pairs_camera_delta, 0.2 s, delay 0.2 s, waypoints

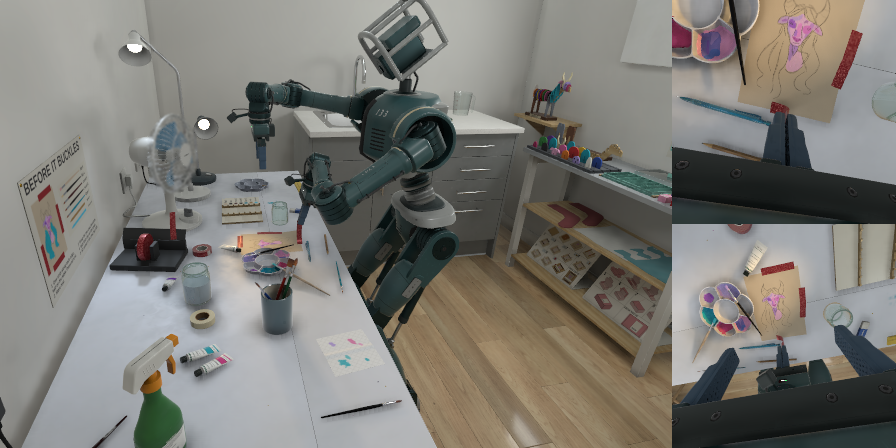R -240 -205 1386, -3 91 42, -24 -41 88, 110. L -119 -12 1471, -31 89 33, -21 -40 89, 1. Base. Camera 685, 3 -91 -42

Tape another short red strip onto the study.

R: position x=+0 y=+0 z=+0 | L: position x=-3 y=+3 z=+12 rotation rx=+0.0 ry=+0.0 rz=+0.1 grip=-1 | base forward=+0 left=+0 turn_left=+0.0
